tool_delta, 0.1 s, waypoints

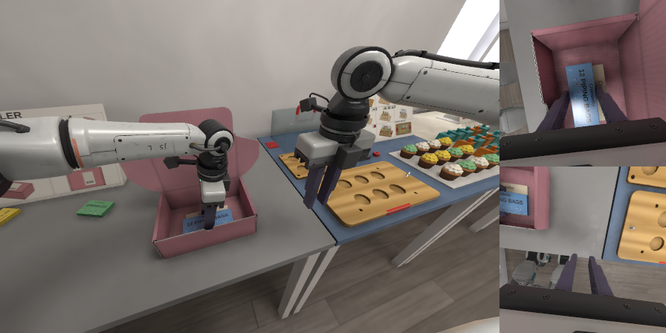R 153 293 264, 0 100 -1, 96 0 29, 26. L -123 408 290, -20 98 -6, -30 0 96, 60. Base. Camera 440, 0 60 80, 100 0 0

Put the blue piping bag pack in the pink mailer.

R500500500500500499500 L500500500501499499512 B500500500
